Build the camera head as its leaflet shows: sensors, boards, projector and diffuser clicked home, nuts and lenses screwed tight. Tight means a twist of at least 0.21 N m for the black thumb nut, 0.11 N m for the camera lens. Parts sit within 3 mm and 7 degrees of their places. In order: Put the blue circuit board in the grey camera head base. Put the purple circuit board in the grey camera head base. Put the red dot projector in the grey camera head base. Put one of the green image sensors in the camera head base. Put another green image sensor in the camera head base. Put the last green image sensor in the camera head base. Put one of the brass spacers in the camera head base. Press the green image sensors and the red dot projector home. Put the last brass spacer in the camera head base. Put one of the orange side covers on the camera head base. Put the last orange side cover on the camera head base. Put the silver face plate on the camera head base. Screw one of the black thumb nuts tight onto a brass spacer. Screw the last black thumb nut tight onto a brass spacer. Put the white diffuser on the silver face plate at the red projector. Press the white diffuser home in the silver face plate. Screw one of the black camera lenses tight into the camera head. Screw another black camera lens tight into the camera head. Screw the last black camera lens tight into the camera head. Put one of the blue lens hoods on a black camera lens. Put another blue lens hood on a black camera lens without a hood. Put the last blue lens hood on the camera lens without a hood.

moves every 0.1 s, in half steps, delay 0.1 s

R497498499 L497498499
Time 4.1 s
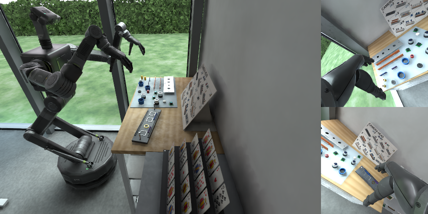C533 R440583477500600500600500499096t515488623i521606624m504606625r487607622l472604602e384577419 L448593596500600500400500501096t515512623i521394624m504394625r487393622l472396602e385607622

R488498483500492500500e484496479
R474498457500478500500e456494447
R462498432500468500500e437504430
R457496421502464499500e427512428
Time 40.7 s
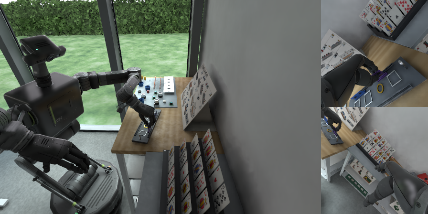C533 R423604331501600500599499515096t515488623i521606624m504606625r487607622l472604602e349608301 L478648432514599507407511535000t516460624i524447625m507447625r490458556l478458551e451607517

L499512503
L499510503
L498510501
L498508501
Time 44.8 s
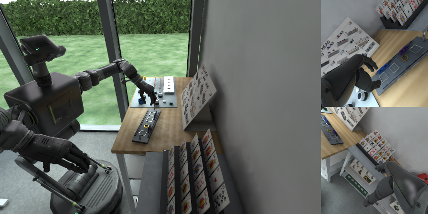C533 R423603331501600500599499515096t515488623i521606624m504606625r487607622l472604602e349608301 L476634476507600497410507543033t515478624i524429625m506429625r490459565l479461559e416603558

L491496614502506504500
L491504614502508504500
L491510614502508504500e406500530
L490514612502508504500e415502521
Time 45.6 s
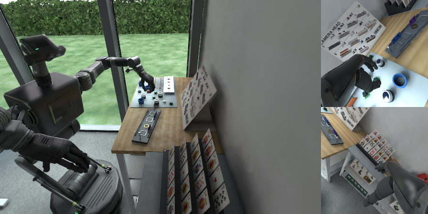C533 R423604331500600500599499515096t515488623i521606624m504606625r487607622l472604602e349609301 L472639522502600498414502551034t515478624i524429625m506429625r490460566l478461560e382602569

L493512611503508501500e466504502
L491518610503506503500e474504501
L492520594502506504500e485504500
L494524573e491504500
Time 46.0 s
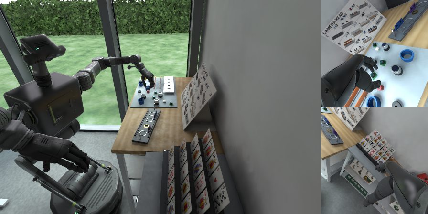C533 R423603331501600500599499515096t515488623i521606624m504606625r487607622l472604602e349608301 L471642544500600499417501555034t515478624i524429625m506429625r490460566l478461560e376603569

L497516541503504501500
hold
hold
hold
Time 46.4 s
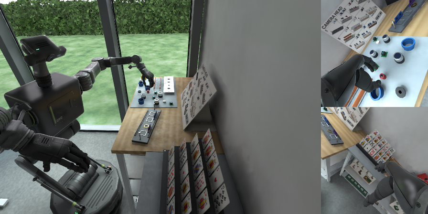C533 R423603331501600500599499515096t515488623i521606624m504606625r487607622l472604602e349609301 L471645549500600500418500557034t515478624i524429625m506429625r490460566l478461560e376603569

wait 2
L501498497
L500498496
L500498496
hold
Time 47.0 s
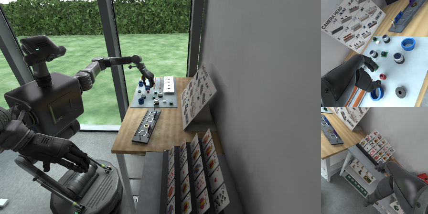C533 R423603331501600500599499515096t515488623i521606624m504606625r487607622l472604602e349609301 L471645549500600500418500557034t515478624i524429625m506429625r490460566l478461560e376603569

hold
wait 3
L499516498
L498534496
L498540496
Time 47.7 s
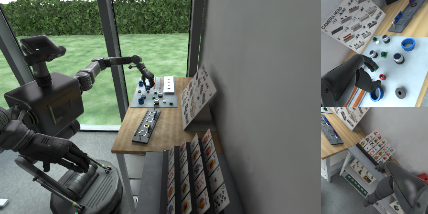C533 R423603331501600500599499515096t515488623i521606624m504606625r487607622l472604602e349609301 L471647549500600500418500557034t515478624i524429625m506429625r490460566l478461560e376603569

L499534498
L499526498
L499522498
L499512498
